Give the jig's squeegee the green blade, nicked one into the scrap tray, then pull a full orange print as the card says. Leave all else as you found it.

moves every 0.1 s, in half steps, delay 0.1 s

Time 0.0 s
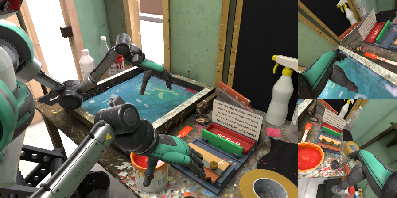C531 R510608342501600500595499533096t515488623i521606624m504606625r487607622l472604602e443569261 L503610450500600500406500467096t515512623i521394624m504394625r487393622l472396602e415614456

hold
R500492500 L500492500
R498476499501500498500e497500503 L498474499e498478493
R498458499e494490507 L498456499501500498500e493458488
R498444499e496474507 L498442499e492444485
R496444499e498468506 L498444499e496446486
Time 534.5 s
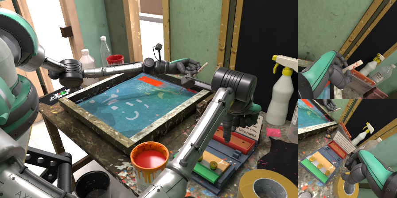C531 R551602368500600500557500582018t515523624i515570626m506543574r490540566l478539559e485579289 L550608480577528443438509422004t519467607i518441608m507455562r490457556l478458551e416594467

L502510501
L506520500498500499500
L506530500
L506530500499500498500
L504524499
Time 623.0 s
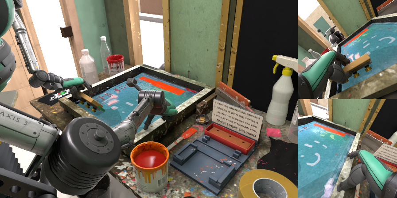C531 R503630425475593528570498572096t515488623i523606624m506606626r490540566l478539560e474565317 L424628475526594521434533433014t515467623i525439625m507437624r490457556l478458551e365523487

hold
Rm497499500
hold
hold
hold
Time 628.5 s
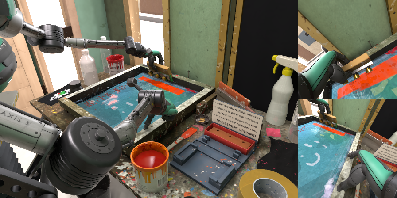C531 R503630425475593527570498571096t515488623i523606624m506606625r490540566l478539560e474565316 L505622531521596516433526431012t515467623i525440625m507439625r490457556l478458551e403560473

Rm497502501 L502502501
hold
hold
hold
hold
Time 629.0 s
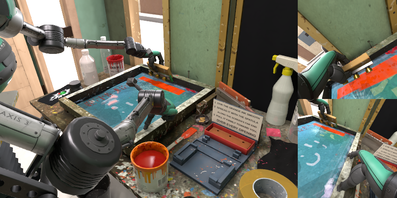C531 R503630425475593527570498571096t515488623i523606624m506606626r490540566l478539560e474565316 L506622530521596516433527431012t515467623i525440625m507439625r490457556l478458551e403561473

hold
Rm498502500
hold
Li494526488m498525485
hold
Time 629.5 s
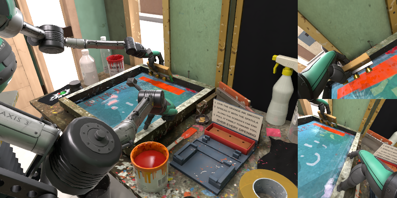C531 R503630425475593527570498571096t515488623i523606624m506606625r490540566l478539560e474565316 L505622530521596516433527431012t515467623i525440625m507439625r490457556l478458551e403561473

Rm497502501
R499514498
hold
hold
hold
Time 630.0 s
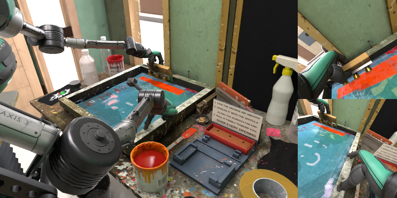C531 R503630425474593527570498571096t515488623i523606624m506606625r490540566l478539560e474565316 L505622530521596516433527431012t515467623i524440626m506440625r490457556l478458551e403561473

Rm497503500
hold
hold
hold
hold
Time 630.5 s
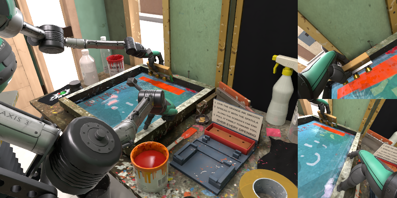C531 R503630425474593527570499572096t515488623i523606624m506606625r490540566l478539560e474565316 L505622530521596516433527431012t515467623i524440626m506440625r490457556l478458551e403561473

hold
Rm497503501
hold
hold
hold
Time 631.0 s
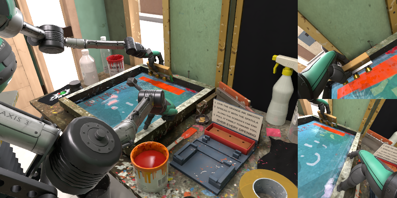C531 R503630425474593527570498572096t515488623i523606624m506606625r490540566l478539560e474565316 L505622530521596516433527431012t515467623i524440626m506440625r490457556l478458551e403561473

hold
hold
L505512504497498503500
L512532510491496508500
L514540508489496507500
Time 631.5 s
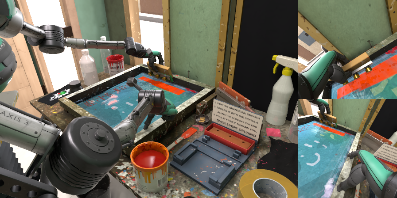C531 R503629425474593527570498571096t515488623i523606624m506606626r490540566l478539560e474565316 L505623531520597516433526431012t515467623i524440626m506440625r490457556l478458551e404561473

L509534505494498505500
Rm498504500 L500532500
L498536499
Rm498501500 L493538496
R503516503 L487538488
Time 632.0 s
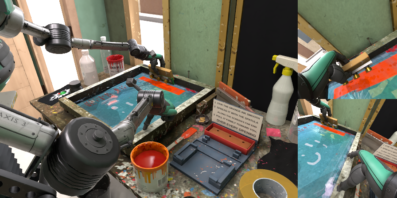C531 R503630425474593527570499572096t515488623i523606624m506609625r490540566l478539560e474565317 L507627532518598513433522429012t515467623i524440626m506440624r490456555l478458551e412560470

R503518503m498499500 L476538476
R502518501 L463536464i495527486m499525486
Rm497500501 L448534451
L438534442
L433534438
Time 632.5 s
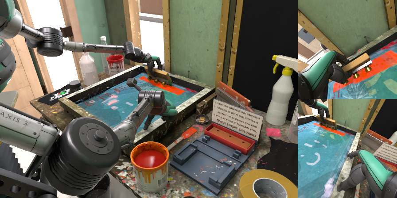C531 R503630425474593527570498572096t515488623i523606624m507607625r490540566l478539560e474565317 L502627526520597514434524429013t515467623i524440625m506439624r490457556l478458551e400563472

L433534438
L433534436
Rm497499501 L433534436
L433534436
L433534436
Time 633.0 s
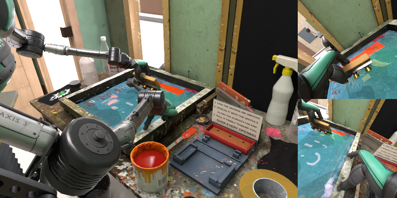C531 R503630425474593527570498572096t515488623i523606624m507607625r490540566l478539560e474565317 L487627511520597515434525429013t515467623i524439625m506439624r490457556l478458551e380564474

Rm496499501 L433534436
L434532435
Rm496499502 L432532434
L431532436
Rm497498502 L431530436491498510500
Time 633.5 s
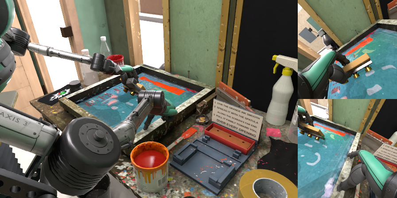C531 R503630425474593527570498572096t515488623i523606624m506607625r490540566l478539560e474565317 L472627496521597515434525430013t515467623i524439625m506438624r490457556l478458551e365560474

L433530436
L433530436
L431530436493500508500
L431528436
L431526436
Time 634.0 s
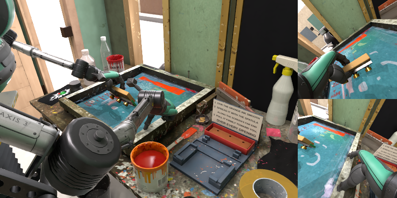C531 R503630425475593528570498572096t515488623i523606624m506606626r490540566l478539560e474565316 L458628481520597515434525429013t515467623i524439625m506438624r490457556l478458551e354555472

Rm497499500 L431526436
L431526436
L433524436
L433524436
L449524454
